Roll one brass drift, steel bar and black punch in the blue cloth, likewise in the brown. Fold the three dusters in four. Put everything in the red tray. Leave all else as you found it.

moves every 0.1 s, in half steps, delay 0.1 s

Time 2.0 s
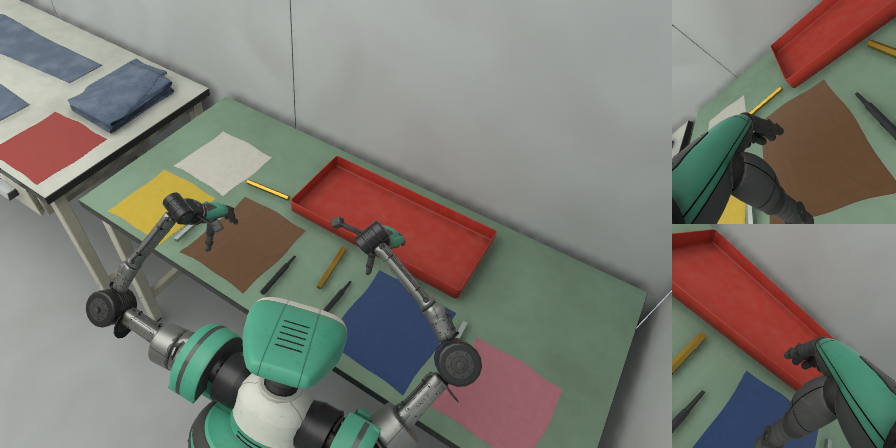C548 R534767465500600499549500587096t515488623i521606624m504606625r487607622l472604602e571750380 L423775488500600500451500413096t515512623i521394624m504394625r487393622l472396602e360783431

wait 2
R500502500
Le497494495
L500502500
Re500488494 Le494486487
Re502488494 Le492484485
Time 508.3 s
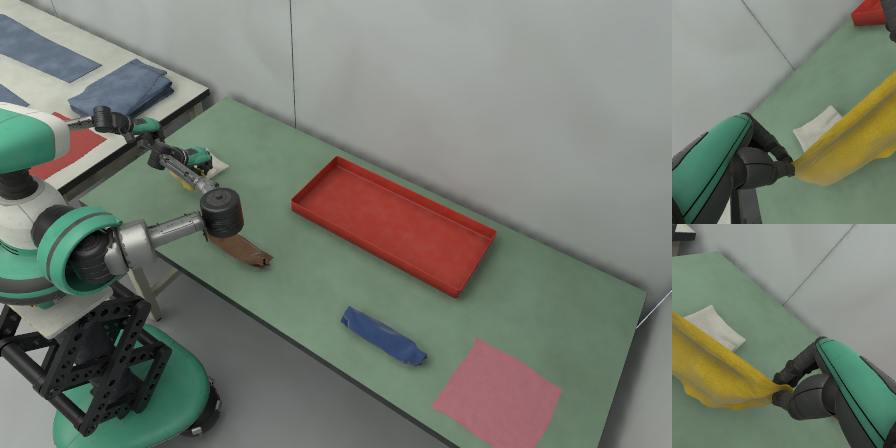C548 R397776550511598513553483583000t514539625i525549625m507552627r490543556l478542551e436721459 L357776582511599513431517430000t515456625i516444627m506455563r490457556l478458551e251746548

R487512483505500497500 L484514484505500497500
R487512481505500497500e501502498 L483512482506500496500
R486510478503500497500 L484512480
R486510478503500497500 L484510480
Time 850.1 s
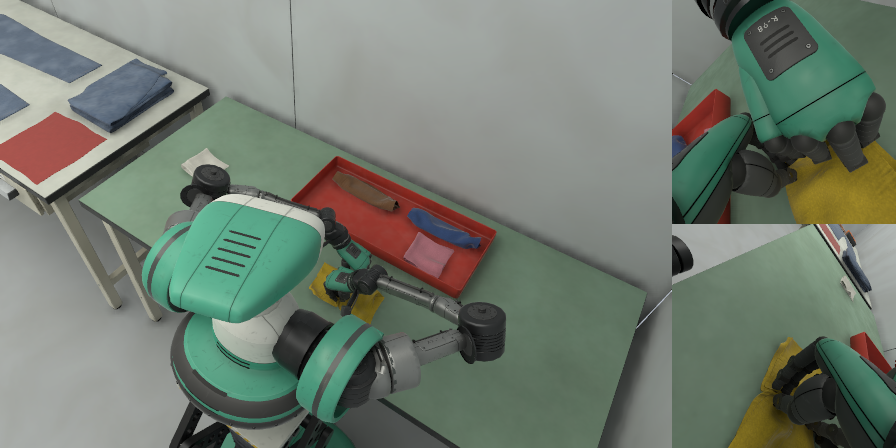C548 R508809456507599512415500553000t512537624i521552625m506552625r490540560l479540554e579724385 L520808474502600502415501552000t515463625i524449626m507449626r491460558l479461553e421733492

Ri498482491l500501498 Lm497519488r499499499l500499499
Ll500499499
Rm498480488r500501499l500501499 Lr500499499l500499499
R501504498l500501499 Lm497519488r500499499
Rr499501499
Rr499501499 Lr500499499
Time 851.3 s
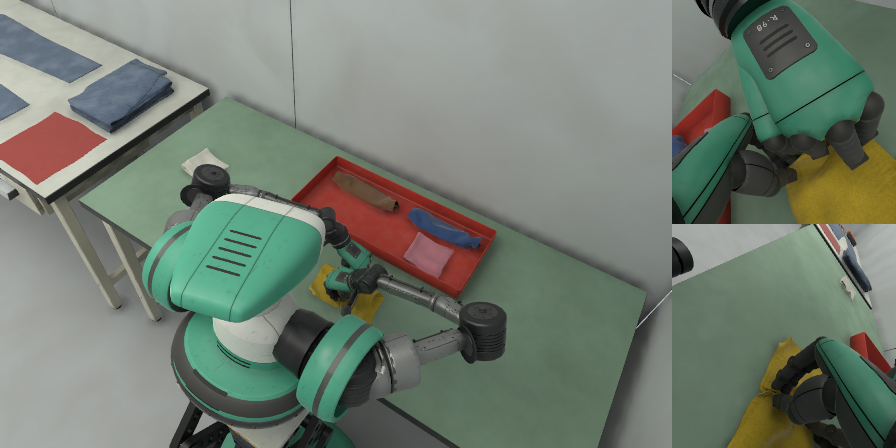C548 R508808456507599512415500553000t513537624i522552625m507552626r490543556l478542551e579724385 L520808474502600502415500552000t515462625i524449626m507448626r490457556l478459551e421732492

R501466498 L500466500
R500460500e501474498 L498460499
R500458500 L498458499
R500458500 L500458500
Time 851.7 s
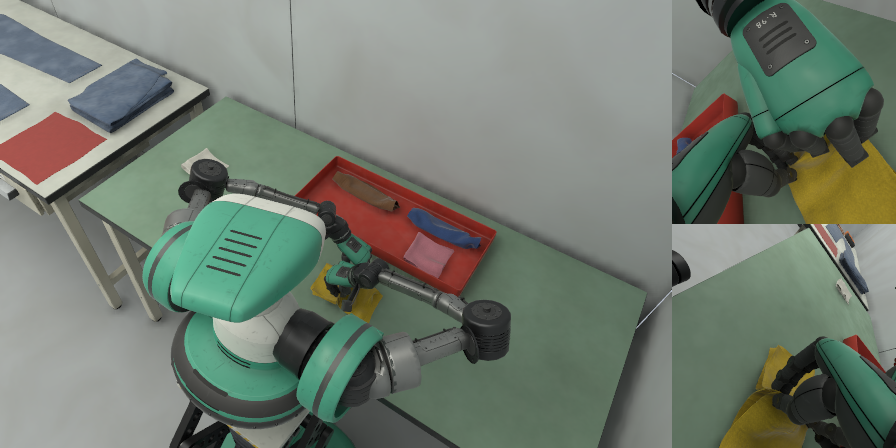C548 R508801456507599512415500553000t513537624i522551625m507552626r490543556l478542551e580720383 L520801474502600502415500552000t515462625i524449626m507448626r490457556l478459551e420729493

R498460499 L500460500
R500458500 L500458500
R500458500 L498458499
R498458499 L500458500
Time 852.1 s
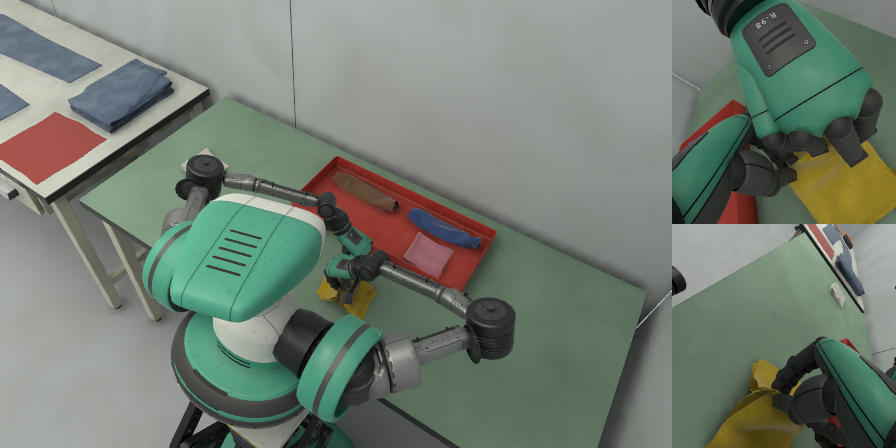C548 R508792456507599512415500553000t513537624i522551625m507552626r490543556l478542551e581716382 L520792474502600502415500552000t515462625i524449626m507448626r490457556l478459551e419725493

R498460499 L500458500
R501458498e500476494 L501460498
R501458498 L499460497e497478501
R500458500 L500458500
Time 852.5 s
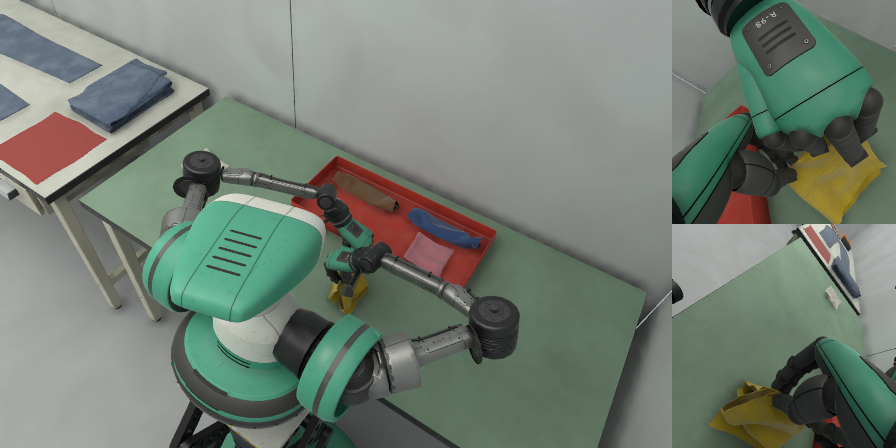C548 R508784456507599512415500553000t513537624i522551625m507552626r490543556l478542551e581712380 L520784474502600502415501552000t515462625i524449626m507448626r490457556l478459551e417722494

R500458500 L499458502
R501460498 L498460499
R498458499 L498458499
R498460499 L500458500
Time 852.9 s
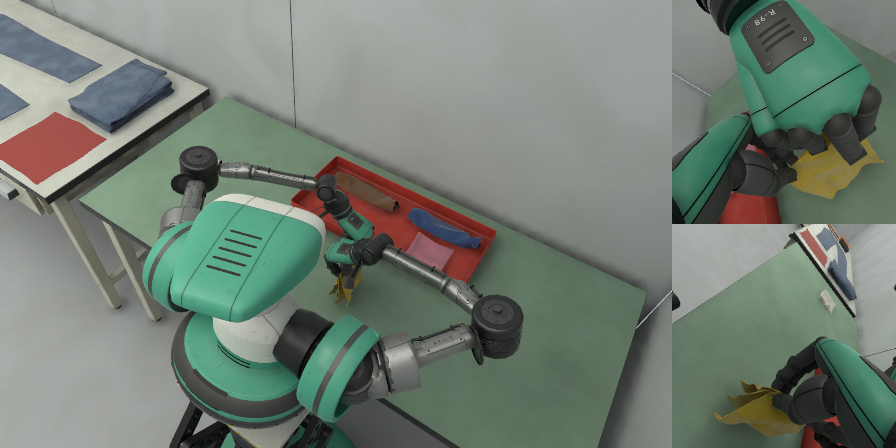C548 R508775456507599512415500553000t513537624i522551625m507552626r490543556l478542551e581709378 L519776474502600502415501552000t515462625i524449626m507448626r490457556l478459551e417718494

R500458500 L500458500
R501460498 L500460500
R500464500 L500464500
R500470500 L501470498e503482499
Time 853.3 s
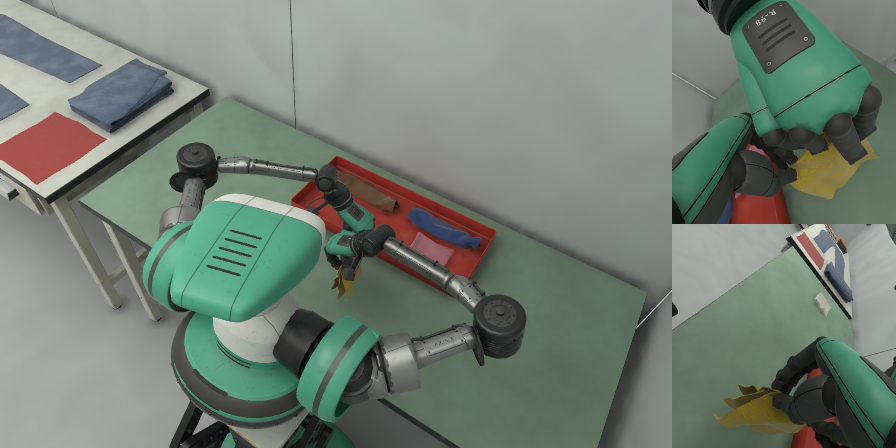C548 R508767456507599512415500553000t513537624i522551625m507552626r490543556l478542551e581706377 L519767474502600502415501552000t515462625i524449626m507448626r490457556l478459551e416716494

R500476500 L500478500
R500484500 L500484500
hold
R500496500 L500496500
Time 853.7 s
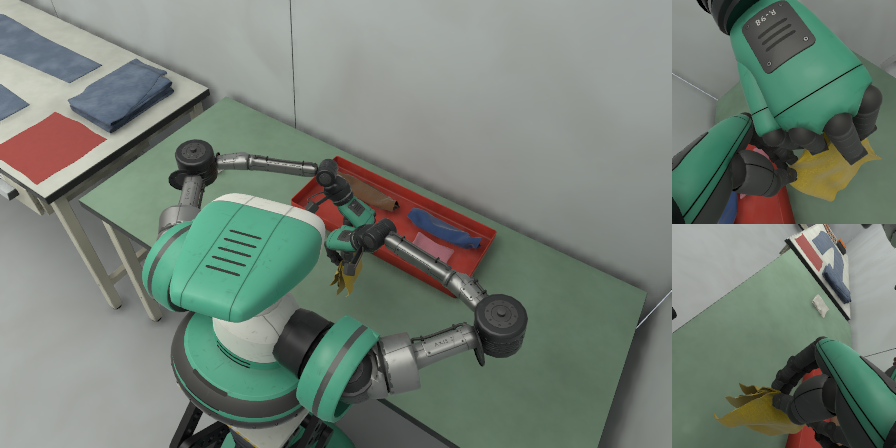C548 R508763456507599512415500553000t513537624i522551625m507552626r490543556l478542551e581704376 L519763474502600502415501552000t515462625i524449626m507448626r490457556l478459551e416713493

hold
hold
hold
hold
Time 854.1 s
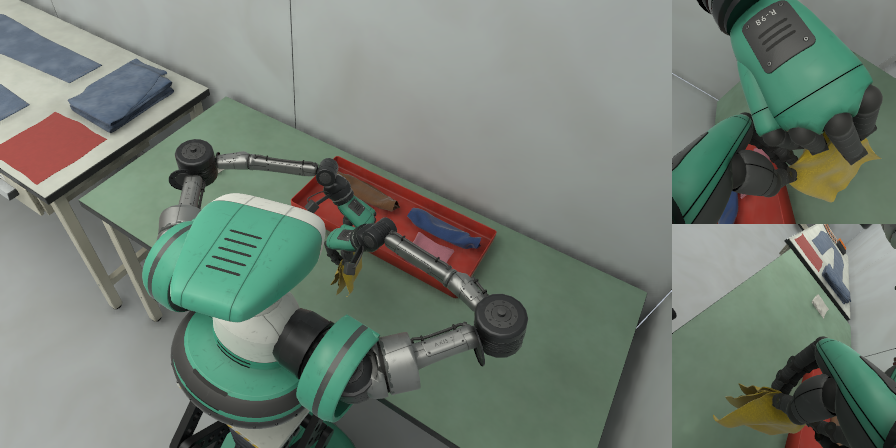C548 R508763456507599512415500553000t513537624i522551625m507552626r490543556l478542551e581704376 L520763474502600502415501552000t515462625i524449626m507448626r490457556l478459551e416713493

hold
Re500498500 Le502502501
R500498500e500502500 L498498499e501506503
Re502510501 Le501512504
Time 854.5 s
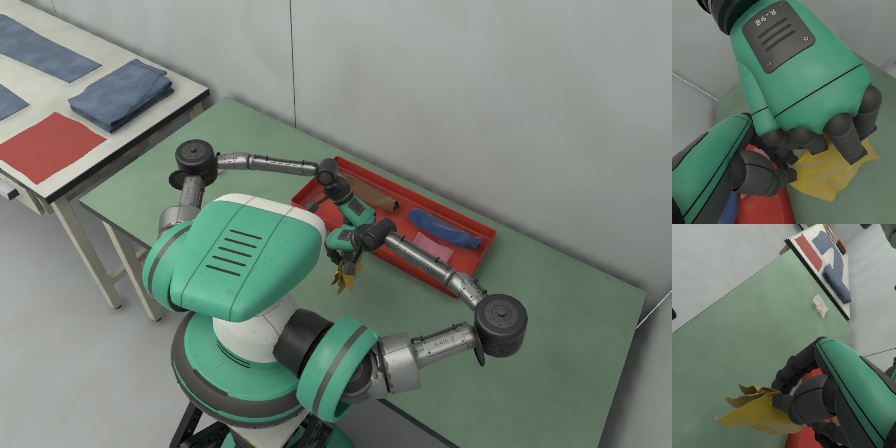C548 R508763456507599512415500553000t513537624i522551625m507552626r490543556l478542551e581704376 L520763474502600502415501552000t515462625i524449626m507448626r490457556l478459551e416713493

Re504518501 Le500518506
R500496500e506522502 L500496500e502522507
Re506526502 L500496500502502501500e504524508
Re506528502 Le504526508
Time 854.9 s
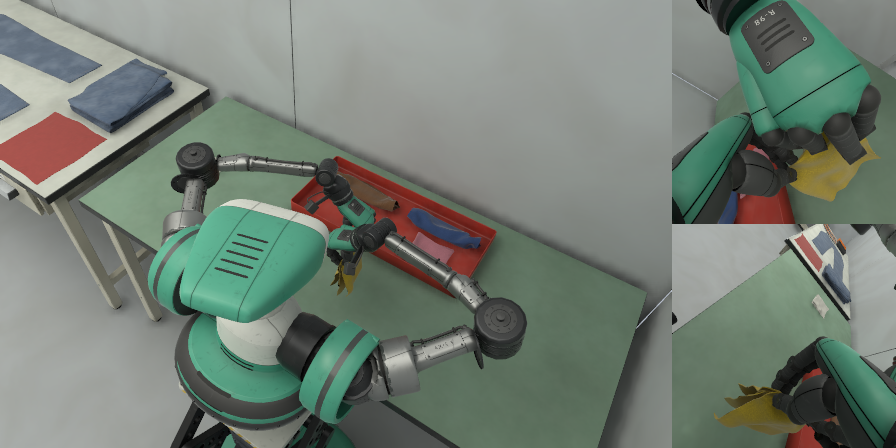C548 R508763456507599512415500553000t513537624i522551625m507552626r490543556l478542551e582707376 L519763474502600502415501552000t515462625i524449626m507448626r490457556l478459551e416716495

Re505528504 L500498500500500500500e504526508
Re505526504 L500498500e501526509
R498498499e506530506 Le505528510
Re506536508 Le506534513
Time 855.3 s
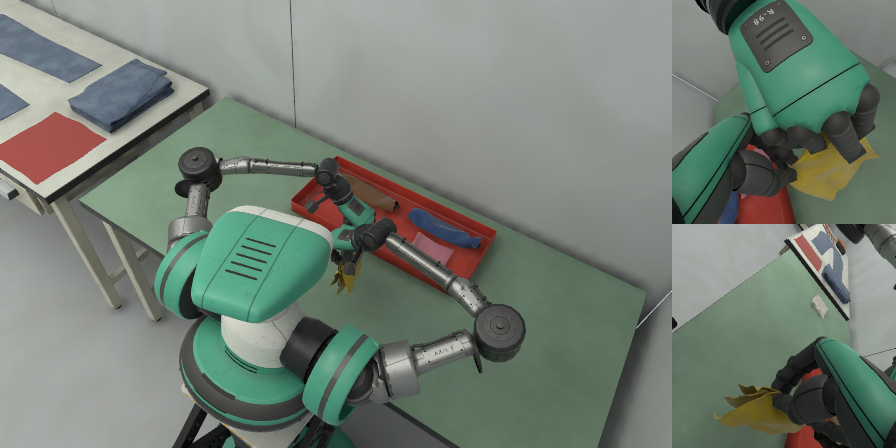C548 R508762456507599512415500553000t513537624i522551625m507552626r490543556l478542551e583713377 L519763474502600502415501552000t515462625i524449626m507448626r490457556l478459551e417722496

R500498500e508536509 L500498500e506536513
R501500498e508538509 Le508536513
Re507536511 Le508536513
Re505530510 L498498499e509530510
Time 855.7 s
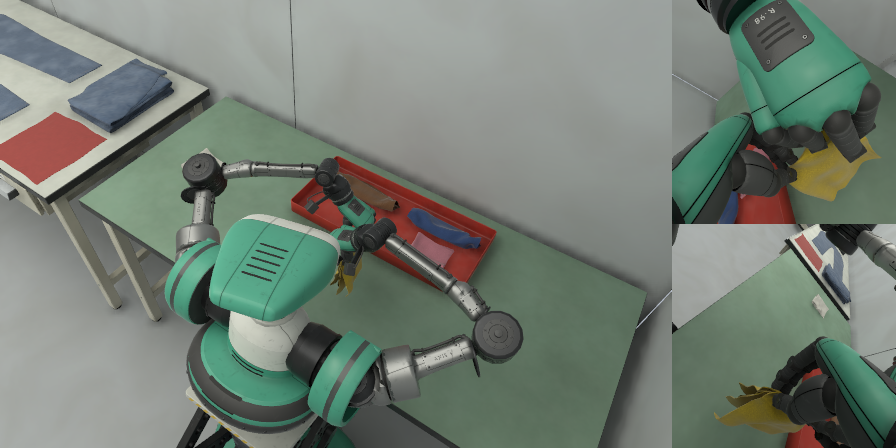C548 R508763456507599512415500553000t513537624i522551625m507552626r490543556l478542551e584720379 L520763474502600502415501552000t515462625i524449626m507448626r490457556l478459551e418729499

R498500499e503522510 L500500500e508522507
Re502516507 Le506514506
hold
L500502500
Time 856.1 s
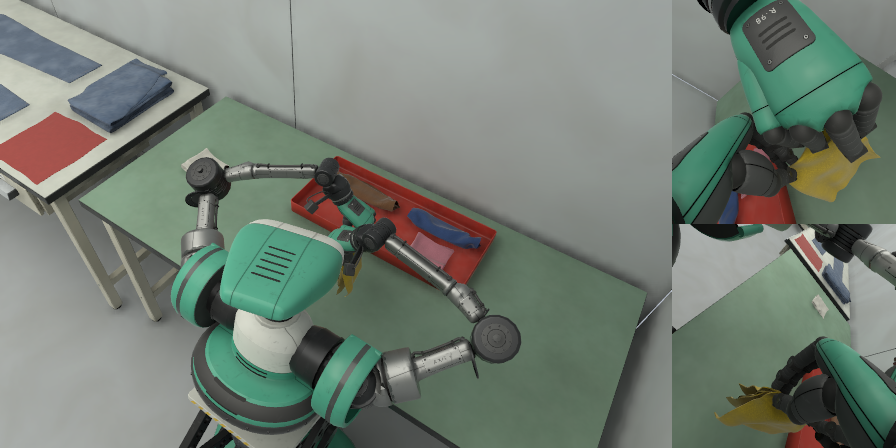C548 R508763456507599512415500553000t513537624i522551625m507552626r490543556l478542551e585725380 L519763474502600502415501552000t515462625i524449626m507448626r490457556l478459551e419734500

hold
hold
hold
hold
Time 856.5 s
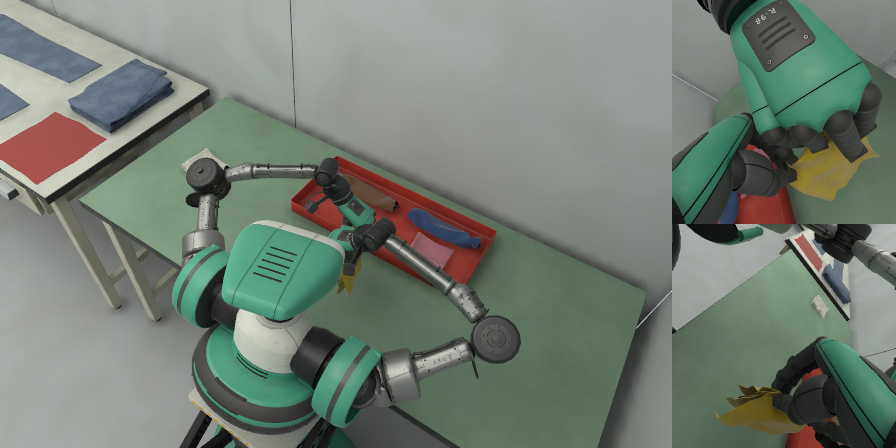C548 R508762456507599512415500553000t513537624i522551625m507552626r490543556l478542551e585726380 L519762474502600502415501552000t515462625i524449626m507448626r490457556l478459551e419734500

hold
hold
hold
R500500500
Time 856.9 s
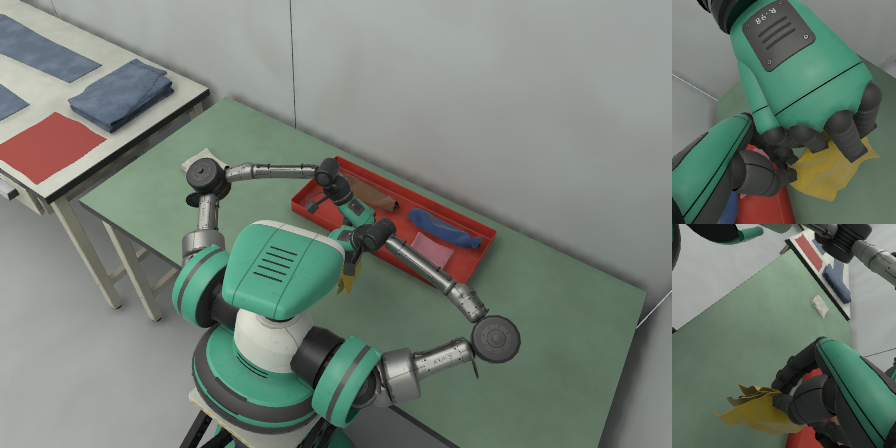C548 R508763456507599512415500553000t513537624i522551625m507552626r490543556l478542551e585726380 L520763474502600502415501552000t515462625i524449626m507448626r490457556l478459551e419734500

hold
hold
hold
hold
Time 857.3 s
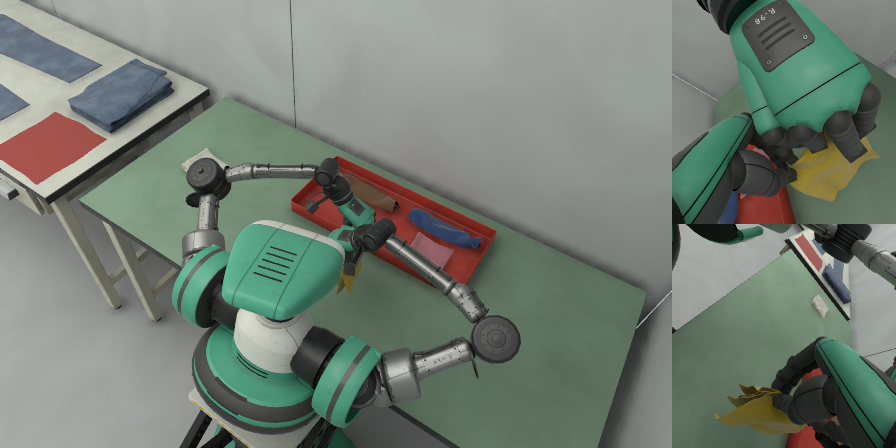C548 R508763456507599512415500553000t513537624i522551625m507552626r490543556l478542551e585726380 L520763474502600502415501552000t515462625i524449626m507448626r490457556l478459551e419734500

hold
hold
hold
hold
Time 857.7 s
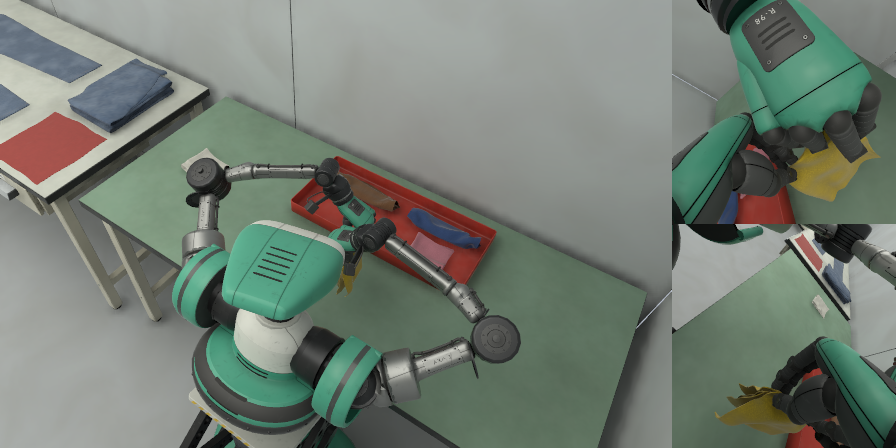C548 R508763456507599512415500553000t513537624i522551625m507552626r490543556l478542551e585726380 L520763474502600502415501552000t515462625i524449626m507448626r490457556l478459551e419734500

hold
R503500503 L503500505
R506500508 L506500508
R508500515 L508500513
R509500518 L509500518
R512500521501500498500 L511500523503502499500
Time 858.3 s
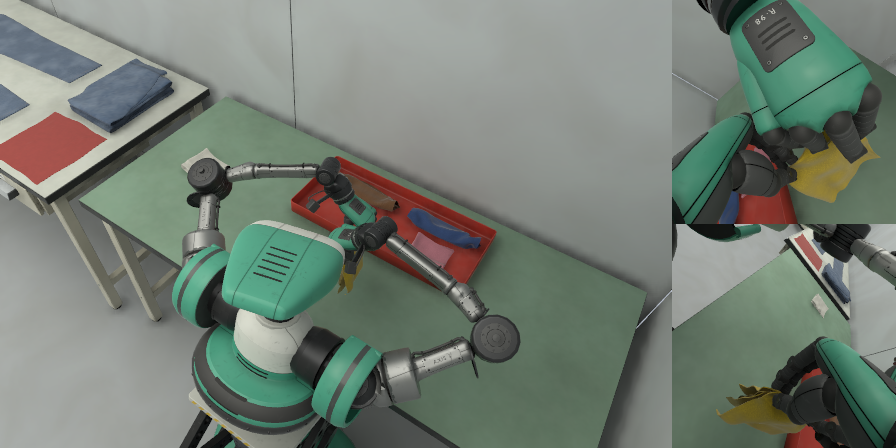C548 R509763457507599512415500553000t513537624i522551625m507552626r490543556l478542551e585726381 L520763476502600502415501552000t515462625i524449626m507448626r490457556l478459551e420734501

R515500524 L515500524
R518498527 L518498527
R521500532503502499500 L521498530501500498500
R522500535503502497500 L524498536
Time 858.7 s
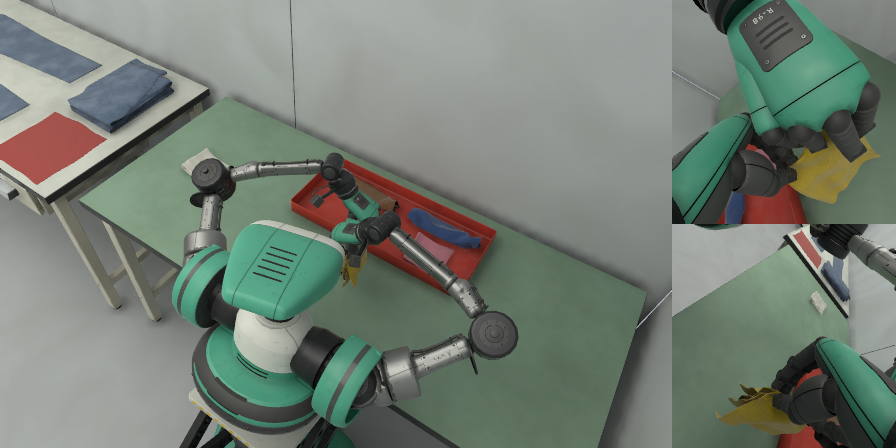C548 R512763462508599512415500553000t513537624i522551625m507552626r490543556l478542551e585727384 L523763481502600503415500553000t515462625i524449626m507448626r490457556l478459551e423735501

R523500537 L525500538501502496500
R527498539 L527500539
R530498542501500498500e495498515 L531500540503502497500
R532498543503502497500 L533498541
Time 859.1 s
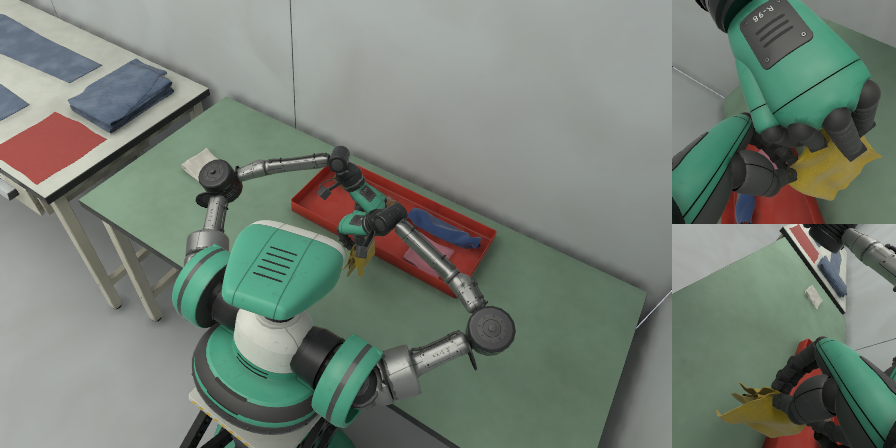C548 R517763470509599513416501554000t513537624i522551625m507552626r490543556l478542551e584728387 L528763488504600503416502554000t515462625i524449626m507448626r490457556l478459551e427736501

R531498540 L533498541
R531500538503502497500 L531500538503500497500e535494497
R531500538 L533500539503502497500
R531500538501500496500 L533498539503502497500
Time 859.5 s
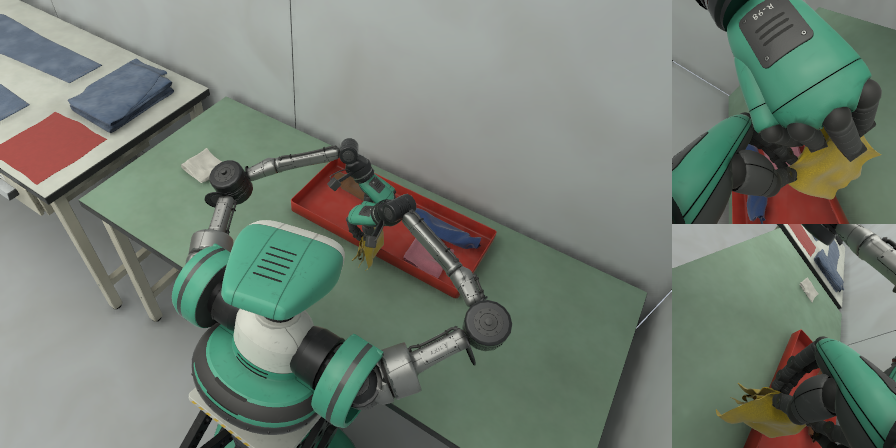C548 R523763478511598514416502555000t513536624i522551625m507552626r490543556l478542551e583728390 L535763497505600505416502554000t515462625i524449626m507448626r490457556l478459551e434736501

R531500538501500496500 L534500537
R532498536503502497500 L535500535501500496500
R532500536 L535500535501502496500
R533500534503502497500e492498516 L535498535503502497500
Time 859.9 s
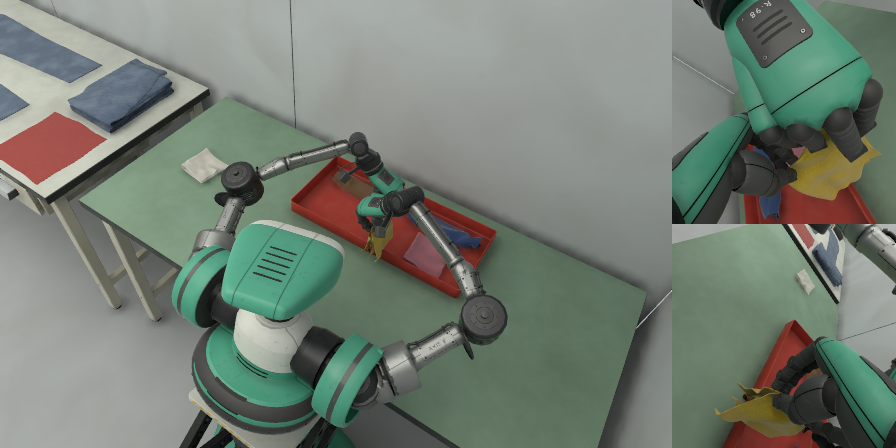C548 R530763486513598515417503555000t513536624i522551625m507552626r490543556l478542551e582729394 L542763504507600506417502555000t515462625i524449626m507448626r490457556l478459551e442737500

R533498534 L535500535
R537498534503500497500 L537500534504500495500
R540502532502500494500 L540502532504500493500
R544506532503500492500 L546504532504500493500
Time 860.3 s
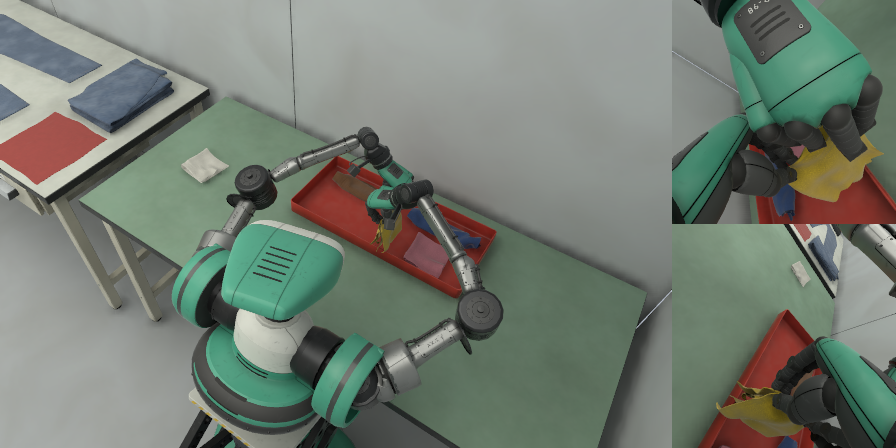C548 R537763494515598516417503556000t513536624i522551625m507552626r490543556l478542551e581730397 L549763511509599507417503556000t515462625i524449626m507448626r490457556l478459551e452737497

R545508528 L547506529504500493500
R544510521504500495500 L544510521504500493500
R535510514504500495500e499498504 L538512513504498493500
R527512507502500494500e500498500 L527514507
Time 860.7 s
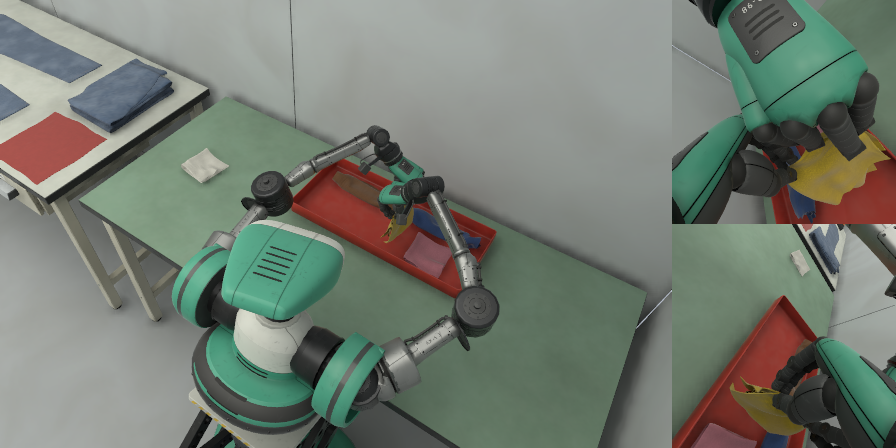C548 R547765499519597518417506556000t513536624i522551625m507552626r490543556l478542551e580732400 L559765517513599509418506556000t515462625i524449626m507448626r490457556l478459551e463738491

R520516503 L520516505501500496500
R515522501 L514520503
R511526499 L513526500
R508526501499500497500 L509526499501500498500
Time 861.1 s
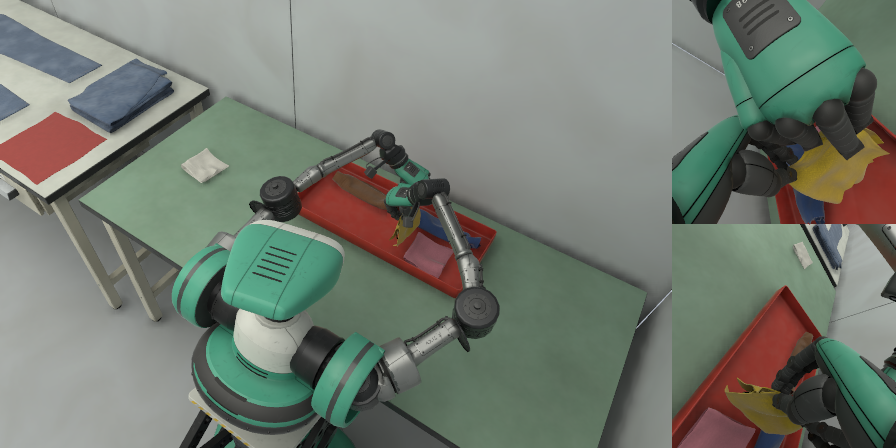C548 R551768500521596519417507556000t513536624i522551625m507552626r490543556l478542551e580733400 L563768519516598510418507556000t515462625i524449626m507448626r490457556l478459551e468739488

R506522500 L506524500
R503520499 L503518499
R503516497 L503514499498500499500
hold
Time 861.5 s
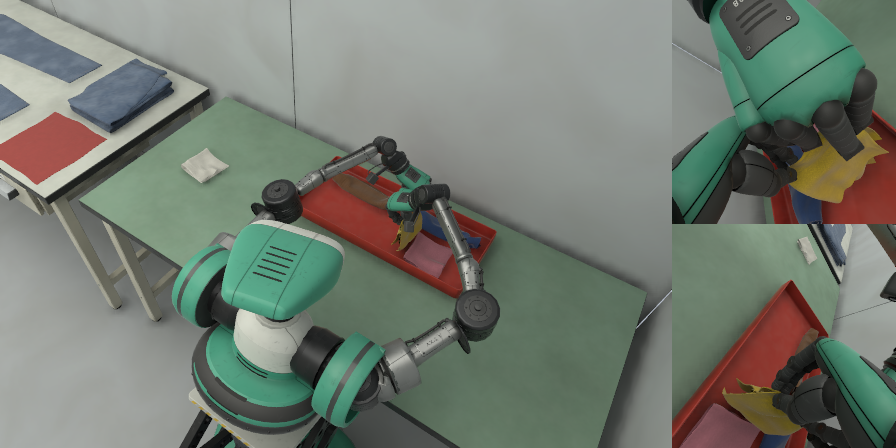C548 R553773501522596518417509556000t513536624i522551625m507552626r490543556l478542551e581735400 L565773518516598510418508556000t515462625i524449626m507448626r490457556l478459551e469742489

hold
R498498499
hold
hold
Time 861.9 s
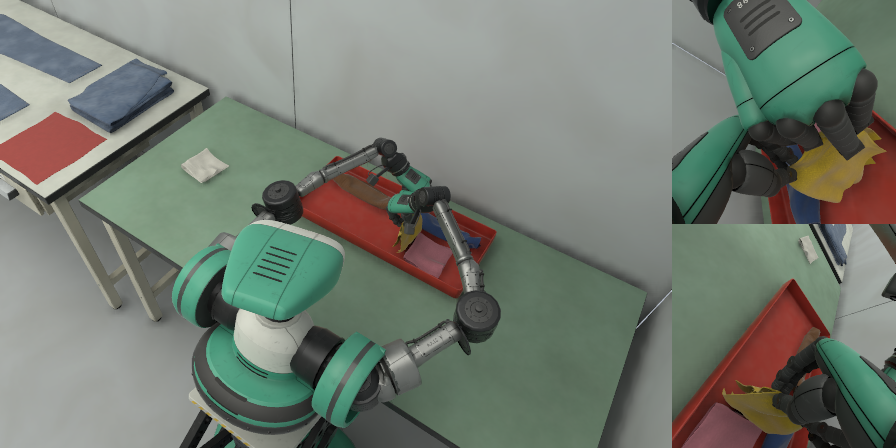C548 R553774500522596518417509556000t513536624i522551625m507552626r490543556l478542551e581736399 L565774518516598510418508556000t515462625i524449626m507448626r490457556l478459551e469742488

hold
hold
hold
hold
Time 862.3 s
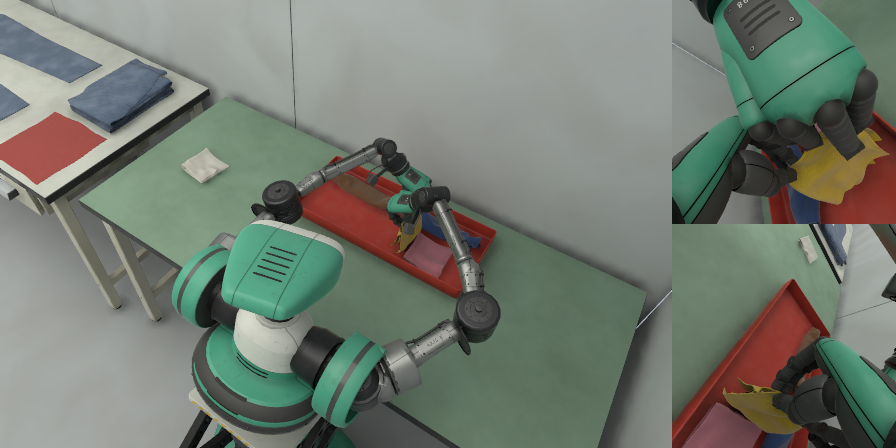C548 R553774500522596518417509556000t513536624i522551625m507552626r490543556l478542551e581736399 L565774518516598510418508556000t515462625i524449626m507448626r490457556l478459551e469742488

hold
hold
hold
hold
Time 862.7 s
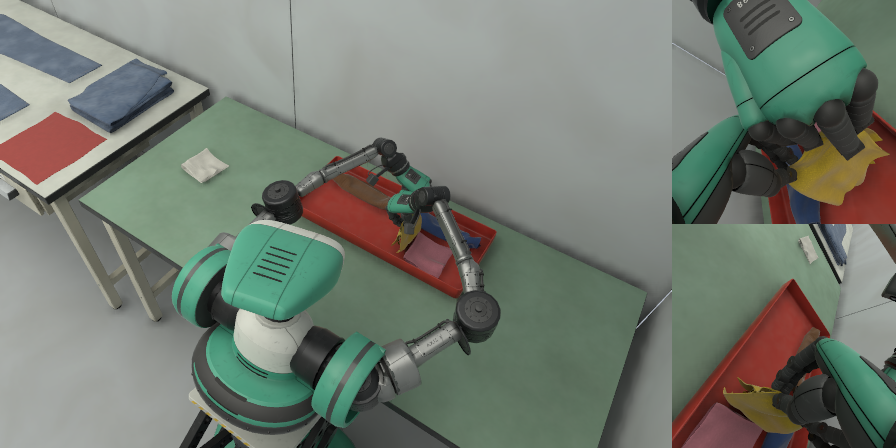C548 R553774500522596518417509556000t513536624i522551625m507552626r490543556l478542551e581736399 L565774518516598510418508556000t515462625i524449626m507448626r490457556l478459551e469742488

hold
hold
L501500498
hold
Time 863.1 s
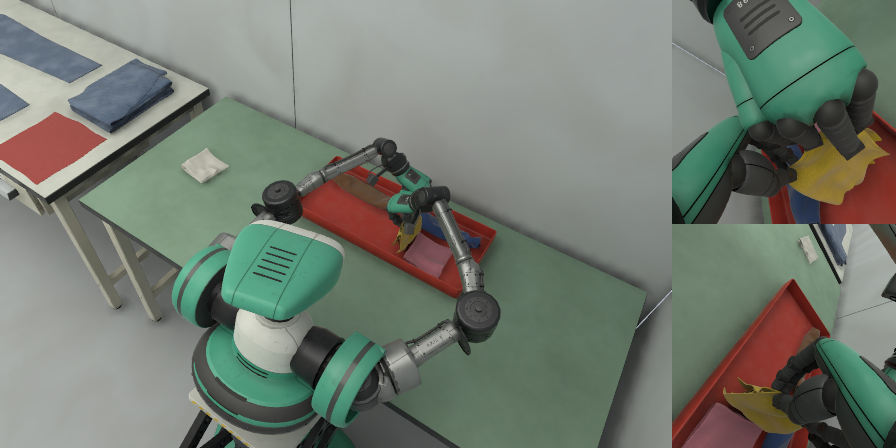C548 R553774500522596518417509556000t513536624i522551625m507552626r490543556l478542551e581736399 L565774518516598510418508556000t515462625i524449626m507448626r490457556l478459551e469742488

hold
hold
R497502501498500499500 L497500501499500497500
R494504504499500497500 L494504504
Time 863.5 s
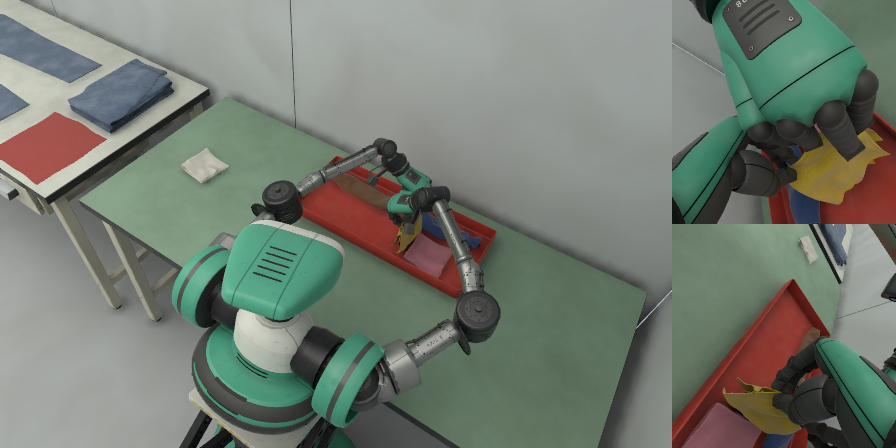C548 R553774500522596518417509556000t513536624i522551625m507552626r490543556l478542551e581736399 L565774518516598510418508556000t515462625i524449626m507448626r490457556l478459551e469742488

R491508508497500495500 L490508509497500497500e482502509
R488510511496500494500 L488510511497500495500
R485514514496500494500 L485512514496500492500
R482514515496500492500 L482514515494500492500
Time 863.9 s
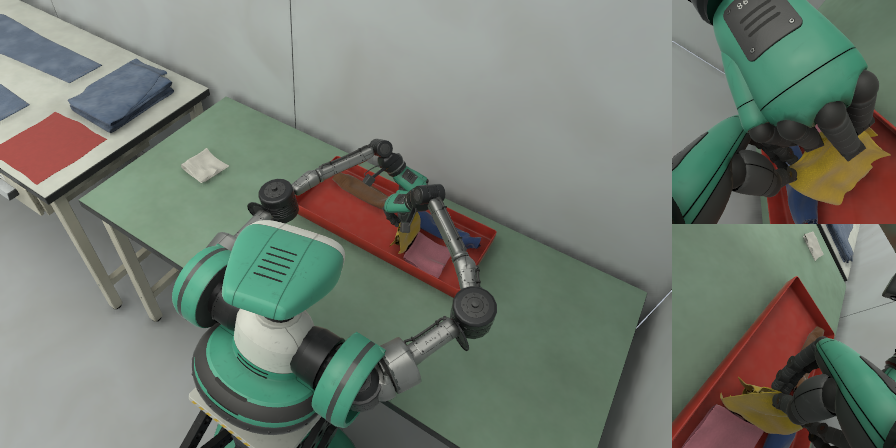C548 R551776502525596516418512555000t513536624i522551625m507552626r490543556l478542551e580735402 L564776520519598508418512556000t515462625i524449626m507448626r490457556l478459551e466743491

R477518518496500494500e481490525 L479516518494500494500
R477516520496500494500 L477516520495500496500
R475516519495502496500 L475516519495500496500
R475518519495502496500 L475518519495500496500
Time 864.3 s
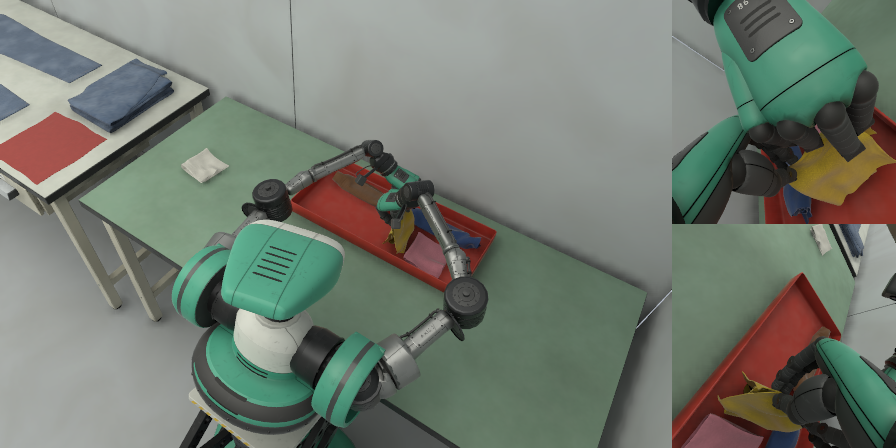C548 R547780506529595513418518555000t513536624i522551625m507552626r490543556l478542551e576734407 L559779524523597504419517555000t515462625i524449626m507448626r490457556l478459551e461746494

R475518519495500496500 L474518521495500496500
R475518519495500496500 L476518521495500496500
R475520517495500496500 L475520517495502496500
R476520515496500494500 L477520518496502494500
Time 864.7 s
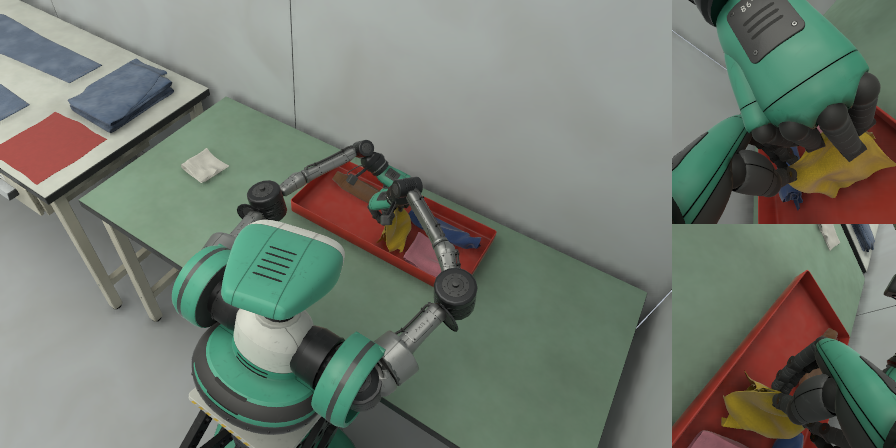C548 R542784509531595509419522555000t513536624i522551625m507552626r490543556l478542551e572735413 L555784528526597501419521555000t515462625i524449626m507448626r490457556l478459551e457750496

R476522515496500494500 L477520518496500494500
R475522517496500494500 L478522516496500494500
R476522515496500494500 L475522517496500494500
R476522515496500494500 L478524516493500496500
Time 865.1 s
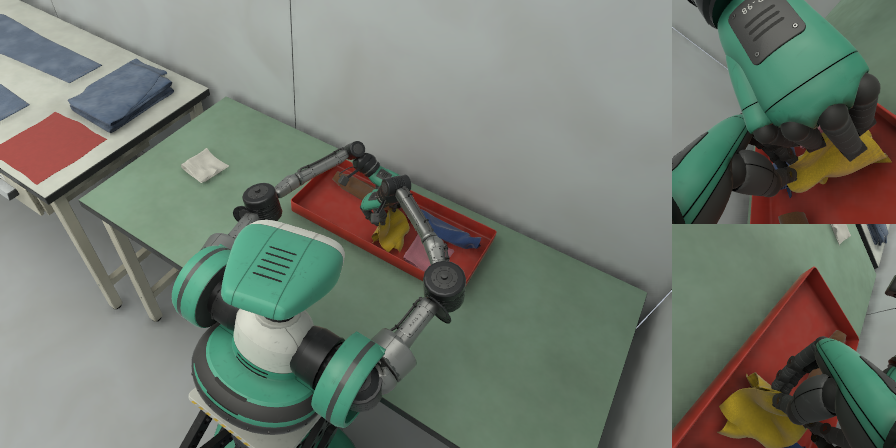C548 R538788513535594505420527554000t513536624i522551625m507552626r490543556l478542551e567736419 L550788531530595498420526555000t515462625i524449626m507448626r490457556l478459551e454754497

R478524514496500494500 L478522516495500496500
R478524514 L478524514496500494500
R479524512497500495500 L478524514497500495500
R477526513497500495500e472500520 L478526514497500495500
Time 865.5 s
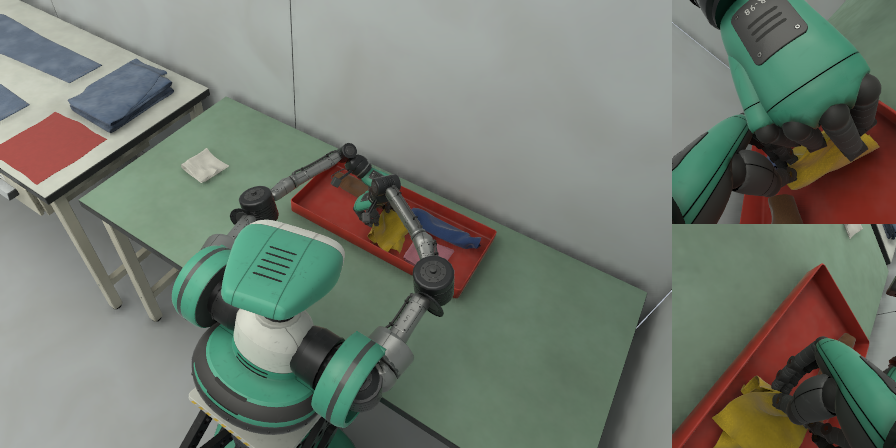C548 R533793516538592503421531553000t513536624i522551625m507551626r490543556l478542551e562738424 L546793534533594494421531553000t515462625i524449626m507448626r490457556l478459551e451757498

R478526514497500495500e472504520 L480524514497500495500
R478524514497500495500e472508520 L478526514497500495500
R479526512497500497500 L478526514497500497500
R479526512497500497500 L478524514497500497500
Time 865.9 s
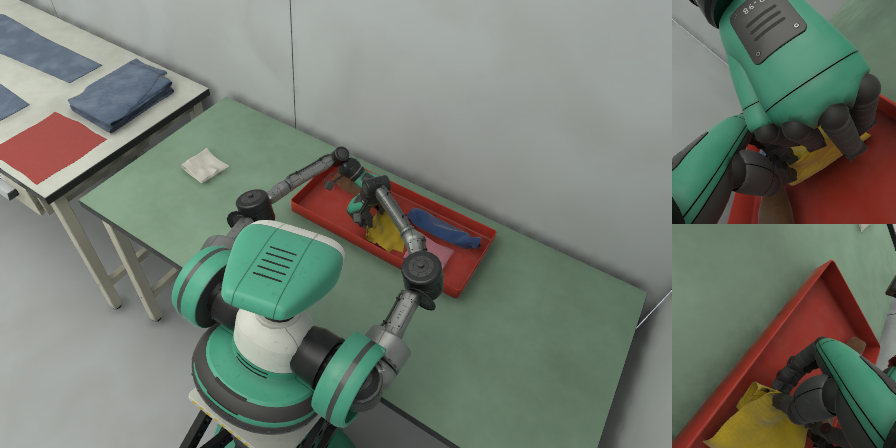C548 R529798518542591501422535552000t513536624i522551625m507551626r490543556l478542551e556739428 L541798537536593493422534553000t515462625i524449626m507448626r490457556l478459551e448761499

R479524512497500495500 L481522513497500497500
R480520510 L484520511497500495500
R484518509499500497500e479520512 L484518509
R487516508499500497500e482522511 L487516508499500497500
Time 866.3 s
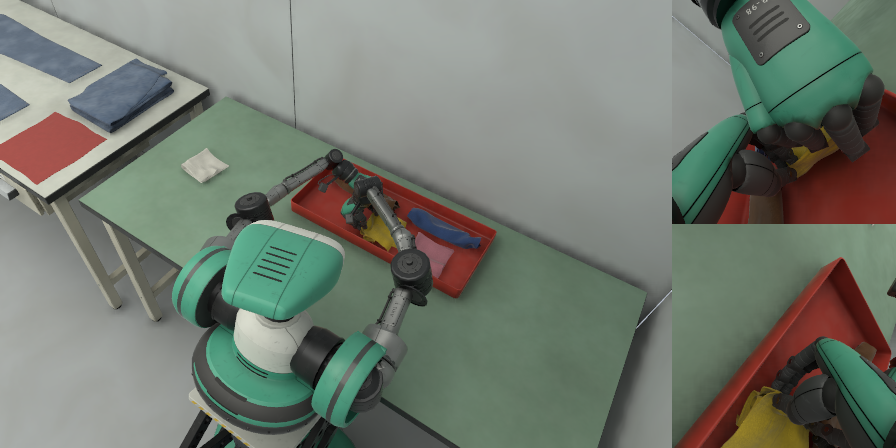C548 R525803521544590499423538552000t513536624i522551625m507551626r490543556l478542551e550742432 L538803539539592490423538552000t515462625i524449626m507448626r490457556l478459551e447764498

R490512505e487520508 L491510508
R492508504e492514506 L494508504
Re497506503 L497504503
R498500499
